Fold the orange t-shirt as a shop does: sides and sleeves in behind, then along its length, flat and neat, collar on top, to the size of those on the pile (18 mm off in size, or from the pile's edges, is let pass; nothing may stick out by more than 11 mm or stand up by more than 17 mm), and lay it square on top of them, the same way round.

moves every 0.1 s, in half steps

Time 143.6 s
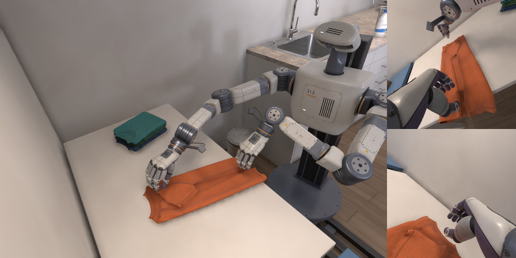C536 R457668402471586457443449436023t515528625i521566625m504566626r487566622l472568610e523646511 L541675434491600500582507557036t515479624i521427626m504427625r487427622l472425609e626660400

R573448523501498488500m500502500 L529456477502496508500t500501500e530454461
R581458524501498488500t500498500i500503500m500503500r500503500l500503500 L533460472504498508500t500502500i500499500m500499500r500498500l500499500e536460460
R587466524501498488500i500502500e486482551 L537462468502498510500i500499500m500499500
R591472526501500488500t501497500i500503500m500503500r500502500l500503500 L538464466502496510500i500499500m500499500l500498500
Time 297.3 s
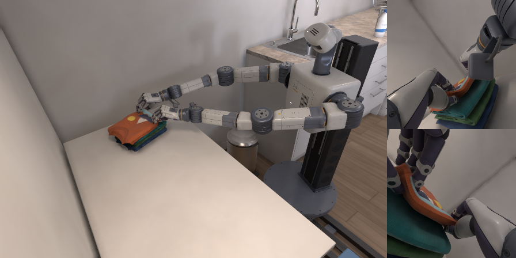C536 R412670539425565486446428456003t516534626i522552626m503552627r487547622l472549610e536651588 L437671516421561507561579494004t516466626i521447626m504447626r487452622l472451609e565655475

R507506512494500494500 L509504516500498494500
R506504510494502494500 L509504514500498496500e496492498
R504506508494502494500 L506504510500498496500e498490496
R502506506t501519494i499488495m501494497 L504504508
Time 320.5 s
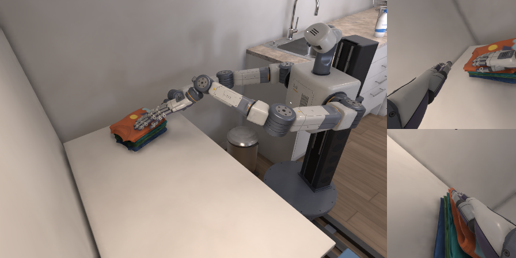C536 R433685507467590473431457441029t555604574i527643597m504653602r482644597l460623585e535652577 L465647475473596495595527517029t555396575i527357597m505347602r482355597l460377585e568628435

R500506498498498500500
hold
R500500502500500500500
R500498500
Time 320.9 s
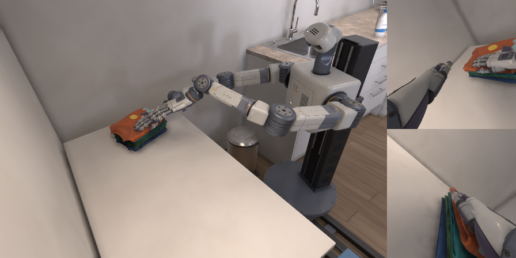C536 R433686507467590472432457441029t555604574i527643597m504653602r482644597l460623585e535653576 L465647475473596495595527517029t555396575i527357597m505347602r482355597l460377585e568628435

hold
hold
hold
R500502500
R500504500
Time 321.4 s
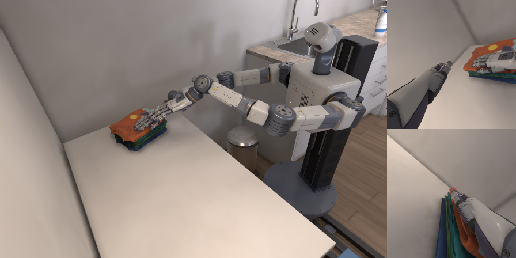C536 R433686507467590472432457441029t555604574i527643597m504653602r482644597l460623585e535653576 L465647475473596495595527517029t555396575i527357597m505347602r482355597l460377585e568628435

R500506500
R500506500
R500506500
R500508500
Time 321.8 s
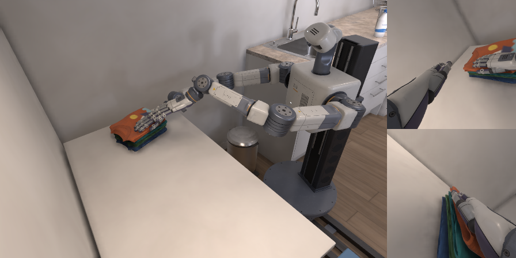C536 R433687507467590472432457441029t555604574i527643597m504653602r482645597l460623585e535654576 L465647475473596495595527517029t555396575i527357597m505347602r482355597l460377585e568628435

R500508500
R500508500
R500508502
Rr500500501
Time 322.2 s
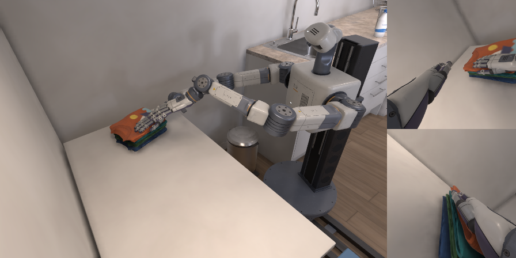C536 R433688507467590472432457441030t555604574i527644596m504654601r483645596l460623585e535654576 L465647475473596495595527517029t555396575i527357597m505347602r482355597l460377585e568628435

R500506500
R500506500
Rm500499501
R502506504l500499499
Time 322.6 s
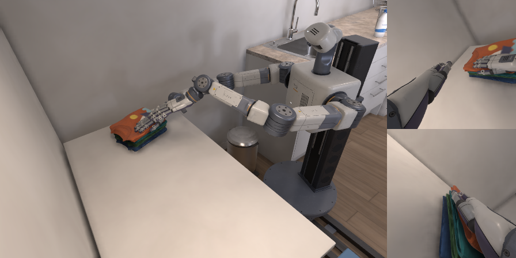C536 R433688507466590472432456441030t555604574i527644596m504654601r483646597l460623585e535655577 L465647475473596495595527517029t555396575i527357597m505347602r482355597l460377585e568628435

R502508504m500498501r500498502l500499499
R502508506500498498500l500499499
R504506506r499498502l499499499
R504508508m500499502l499499499
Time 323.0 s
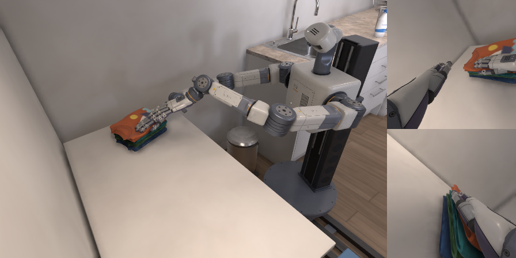C536 R433689508467590471433456441030t555604574i527644596m504654601r482646597l460622587e535655578 L465647475473596495595527517029t555396575i527357597m505347602r482355597l460377585e568628435

R504508508502498498500i500499502l499500498
R504508508r500498503l499501496
R504508508i500498502m501498503r500497503l499502495
R502508508500500498500m501497503l499504492
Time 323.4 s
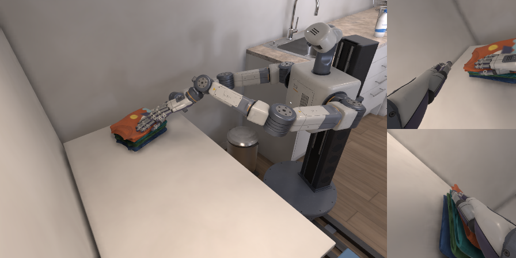C536 R434689509467590472433456440031t555604574i527644596m504655601r482646597l459623583e535655580 L465647475473596495595527517029t555396575i527357597m505347602r482355597l460377585e568628435

R502506508
R502508506i500498502m500497503r500497503l500501499
R502508506m500497503l501498505
Rl501497506
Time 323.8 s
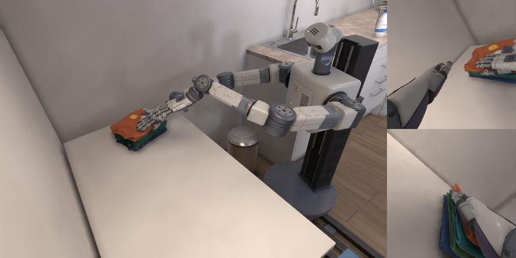C536 R435689510467590471434456440030t555604574i527644596m505654601r482645597l459625582e536656581 L465647475473596495595527517029t555396575i527357597m505347602r482355597l460377585e568628435

Rm500497504r500497504l501497505
Ri500498502
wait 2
Ri500498502
Rm499497503r500496503
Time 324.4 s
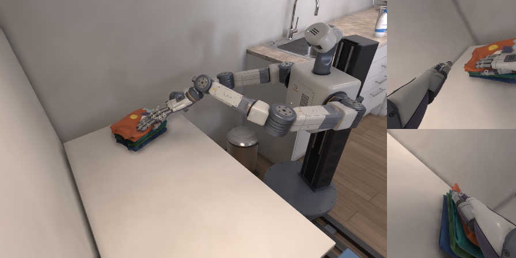C536 R435689510467590471434456440030t555604574i527643597m505654602r482645597l460623585e536656581 L465647475473596495595527517029t555396575i527357597m505347602r482355597l460377585e568628435

hold
Rm499497503r500497503
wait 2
R500508502l501499501
hold
R498498500500500500500i500499502
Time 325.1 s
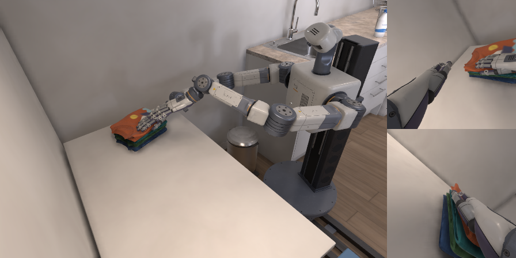C536 R435689510466590471434456440029t555604574i527643597m505653602r482645597l461623585e536656581 L465647475473596495595527517029t555396575i527357597m505347602r482355597l460377585e568628435

R500490502500500498500
R500484502502500496500
R500476502
R500472500i500501499l499500500
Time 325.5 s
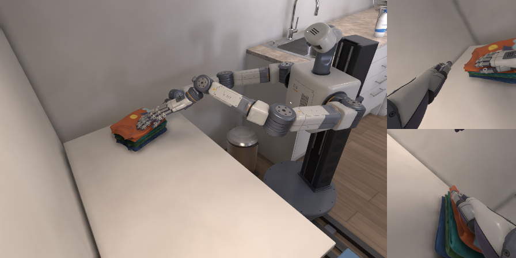C536 R435685510468590472433457439028t555604574i527642599m504651605r482642600l461622586e535654581 L465647475473596495595527517029t555396575i527357597m505347602r482355597l460377585e568628435

R500470500m500502498r500502499
R498470500r500503497
R498470500500504498500
R500468502502506498500r500502497
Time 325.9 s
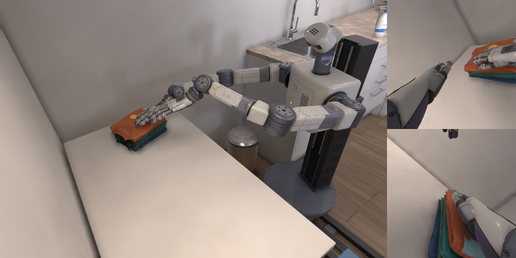C536 R434679510468591472432458440029t555604574i527643597m504653603r483643600l460622585e535651581 L465647475473596495595527517029t555396575i527357597m505347602r482355597l460377585e568628435

R502462504502508496500r500502497
R502456508502508496500
R503452514502510496500
R503450520502512496500e503458514 Le500498500
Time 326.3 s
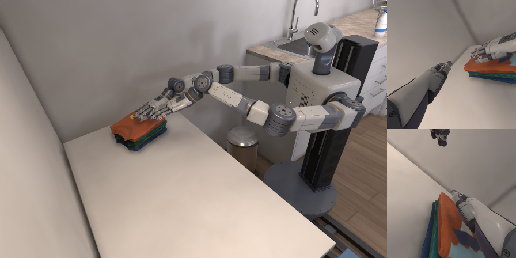C536 R435670512469592476427460445029t555604574i527644597m504653603r483642601l460622585e535645583 L465647475473596495595527517029t555396575i527357597m505347602r482355597l460377585e568628435

R505448526504512494500
R505446532504512494500
R506446538504514494500
R508450542504514494500
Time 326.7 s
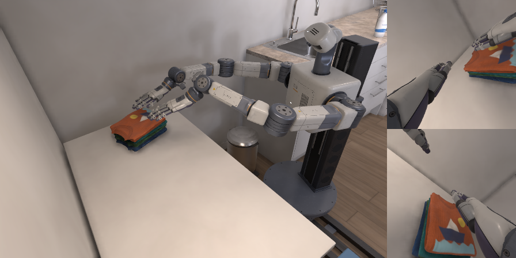C536 R436659519471594481420465451029t555604574i527643597m504653603r483642601l460622585e536637586 L465647475473596495595527517029t555396575i527357597m505347602r482355597l460377585e568627435

R508454546504514494500
R508456550504514494500
R508458552502514494500
R510462554504514494500
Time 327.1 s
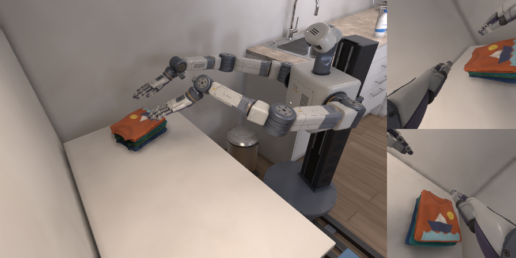C536 R438650530473595486414469459029t555604574i527643597m504653603r483642601l460622585e538631591 L465647475473596495595527517029t555396575i527357597m505347602r482355597l460377585e568627435

R510466552504514494500
R510468552504514494500
R508472548502512494500e511476520
R508474546502510496500
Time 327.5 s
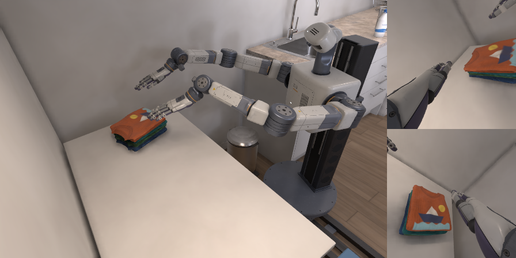C536 R440644540476596490410474466029t555604574i527643597m504653603r483642601l460622585e540626596 L465647475473596495595527517029t555396575i527357597m505347602r482355597l460377585e568627435

R508478542502510496500
R508482538504508496500
R505486530504508496500
R503488522
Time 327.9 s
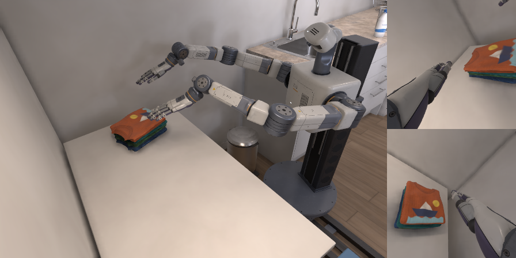C536 R441640548478597493407477471029t555604574i527643597m504653603r483642601l460622585e542624599 L465647475473596495595527517029t555396575i527357597m505347602r482355597l460377585e568627435

hold
hold
hold
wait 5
R496504492
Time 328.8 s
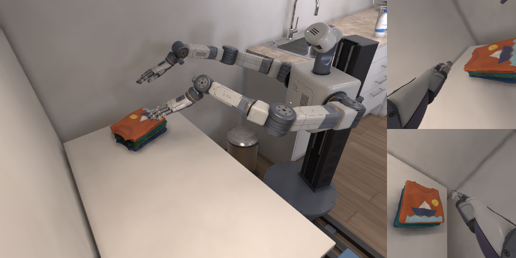C536 R441640549478597493407477471029t555604574i527643597m504653603r483642601l460622585e542623599 L465647475473596495595527517029t555396575i527357597m505347602r482355597l460377585e568627435

R493508482498498502500
R489512472498494502500
R489516468498492504500
R486518467498492504500
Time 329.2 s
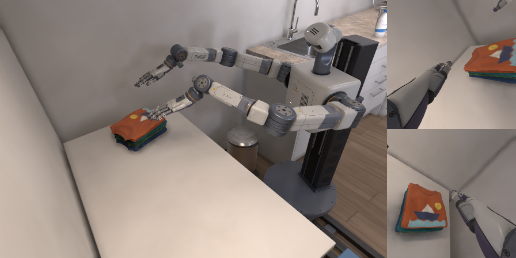C536 R439642543476597491409475468029t555604574i527644597m504653603r483642601l460622585e541625596 L465647475473596495595527517029t555396575i527357597m505347602r482355597l460377585e568627435

R484522465498492504500
R482524461496492506500
R482528459496492506500
R482534459496490506500
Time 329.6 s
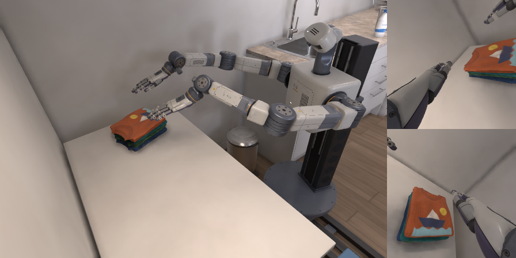C536 R436648535473596488412471463029t555604574i527644597m504653603r483642601l460622585e538628592 L465647475473596495595527517029t555396575i527357597m505347602r482355597l460377585e568627435

R482536459498490506500
R482542461496490506500
R484544463496490506500
R484548465496490506500e493524478
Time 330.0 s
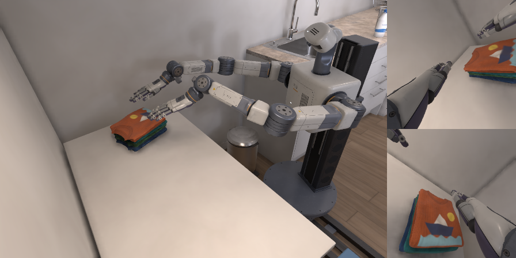C536 R432656526471594484416466457029t555604574i527644597m504653603r483642601l460622585e536634586 L465647475473596495595527517029t555396575i527357597m505347602r482355597l460377585e568627435

R485548469496490506500
R487550471496490506500
R489552474496490506500
R489552478498490506500
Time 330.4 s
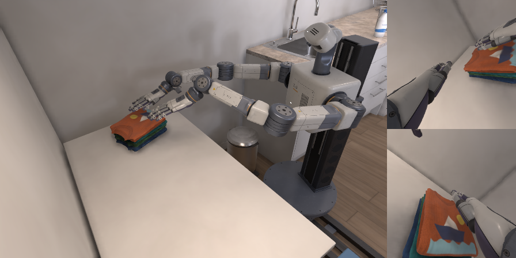C536 R429667520468592479421462452029t555604574i527644597m504653603r483643601l460622585e535640582 L465647475473596495595527517029t555396575i527357597m505347602r482355597l460377585e568627435

R491550482498490506500
R491548486498490506500
R493548488496492506500
R496544490496492504500
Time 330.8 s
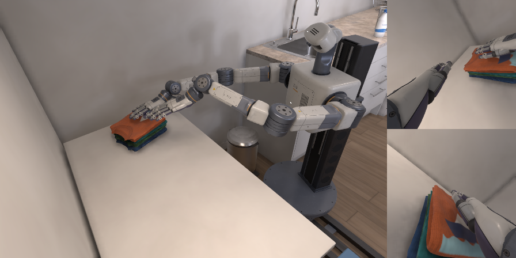C536 R428677517466591475426458448029t555604574i527644597m504653603r483643601l460622585e535647579 L465647475473596495595527517029t555396575i527357597m505347602r482355597l460377585e568627435

R496538492498494504500
R496530494498494504500
R498526494
R498516498
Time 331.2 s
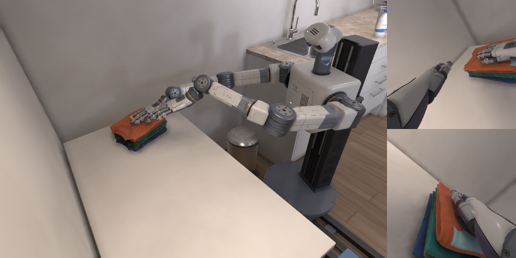C536 R427683516465590473428456446029t555604574i527644597m504653603r483643601l460622585e535652576 L465647475473596495595527517029t555396575i527357597m505347602r482355597l460377585e568627435

hold
hold
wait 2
R500502500
R500504500
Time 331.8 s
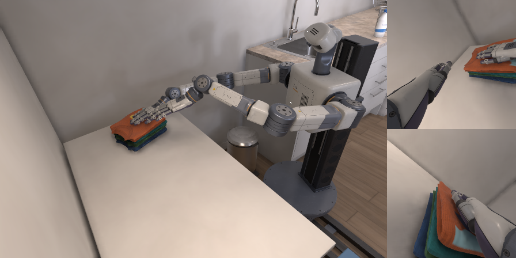C536 R427683516465590473428456446029t555604574i527644597m504653603r483643601l460622585e535653576 L465647475473596495595527517029t555396575i527357597m505347602r482355597l460377585e568627435

R500508500
R500510500
R500512500
R500512500
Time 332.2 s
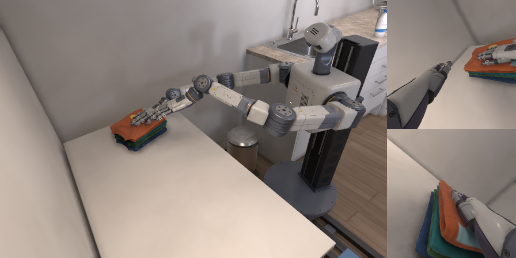C536 R427685516465590473428456446029t555604574i527644597m504653603r483643600l460622585e535654576 L465647475473596495595527517029t555396575i527357597m505347602r482355597l460377585e568627435

R500512500
R502514500500498500500
R502514500
R500512500
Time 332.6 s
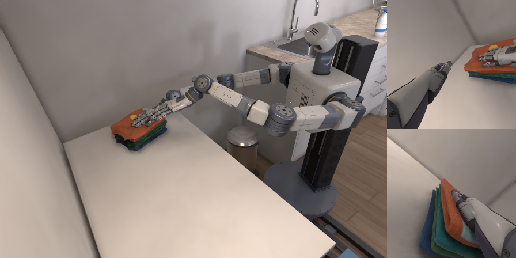C536 R427688516465590473429455446029t555604574i527644597m504653602r483643600l460622585e535655576 L465647475473596495595527517029t555396575i527357597m505347602r482355597l460377585e568627435

R500512500r500503496
R500514500
R500500500500500500500i500499500r500503495
Rm501500500r500502496l501500500
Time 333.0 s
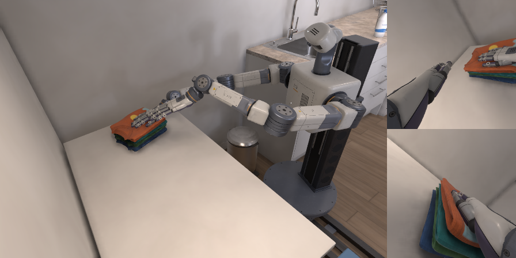C536 R427688516464589472429455446029t555604574i527643597m504653602r483644599l460623585e535656575 L465647475473596495595527517029t555396575i527357597m505347602r482355597l460377585e568627435

Rr499502495
hold
Rt500500501r499502495
Rr500499501
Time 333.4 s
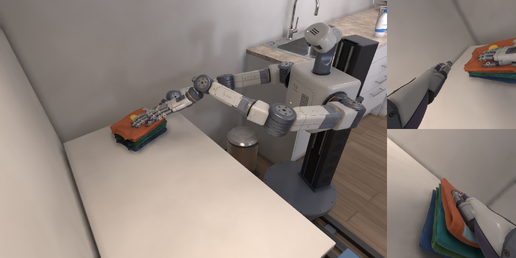C536 R427688516464589472429455446030t556604574i527643596m505654602r482647593l460623585e535656576 L465647475473596495595527517029t555396575i527357597m505347602r482355597l460377585e568627435

Rr501498504
hold
R500502500t501500500i500500501r500499502
R500504500l499500501
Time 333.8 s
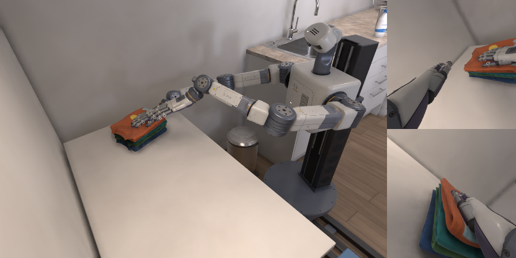C536 R427688516464589472429455446030t556604575i527644596m505654602r482645597l460623585e535656576 L465647475473596495595527517029t555396575i527357597m505347602r482355597l460377585e568627435

Rt502499500
R500504500
R502506500t499500500i500499501
R502506502
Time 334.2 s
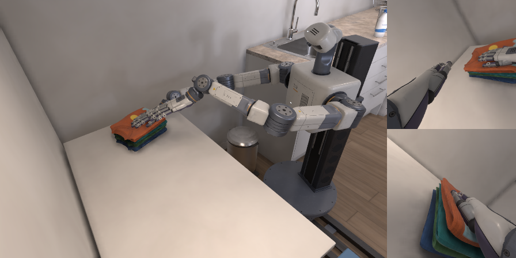C536 R427688516464589472429455446030t556604574i527644597m505654602r482645597l460623585e535656576 L465647475473596495595527517029t555396575i527357597m505347602r482355597l460377585e568627435

R504506504i500499501m500499500
R504506506l501500500
R504506508m499499501r501500501l501500499
R504506508
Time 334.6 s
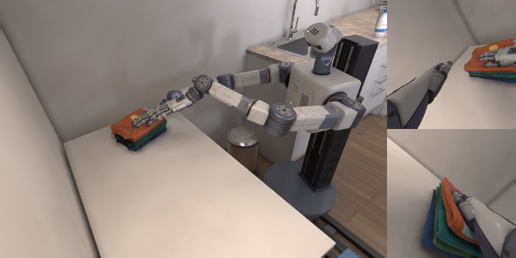C536 R428688517464589472429455446030t555604574i527644596m504654601r483646597l461623586e535656578 L465647475473596495595527517029t555396575i527357597m505347602r482355597l460377585e568627435

R504506506l500500499
R504506506i500498502r500500499l500499499
Rl499499499
R502508504t501500500l499499498
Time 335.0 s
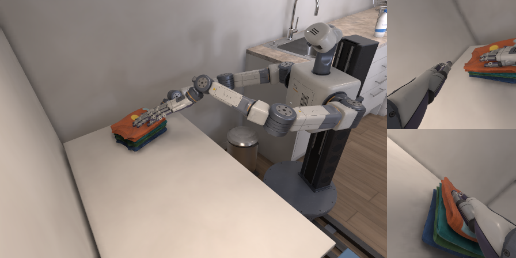C536 R429688517464589472429455446029t555604574i527643597m504653602r483644599l461621587e536657580 L465647475473596495595527517029t555396575i527357597m505347602r482355597l460377585e568627435

Rm500500501r499501498l499503494
R500508504m501500501r499501498l499503493
Rr499501498
Rm501500500r499501497l499502497
